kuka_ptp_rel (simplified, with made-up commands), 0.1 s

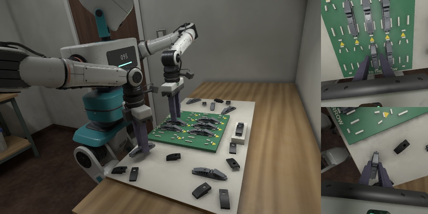R joints 114 56 -121 134 -88 73 17, 323 -216 50, 1 0 -100, 85 -53 0, 22. L joints 105 16 -106 111 99 -74 89, 359 17 62, 0 -1 -100, -4 -100 1, 34. Torso joints 302. Base. Camera 667 -684 426, -44 82 -37, 89 43 -12

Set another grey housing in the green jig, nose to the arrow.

R: PTP_REL {A1 0.89, A2 -0.47, A3 1.23, A4 -0.83, A5 1.97, A6 0.92, A7 0.70}
R: GRIP(0.0)
L: PTP_REL {A1 0.42, A2 1.15, A3 0.60, A4 0.17, A5 0.56, A6 -0.82, A7 -2.58}
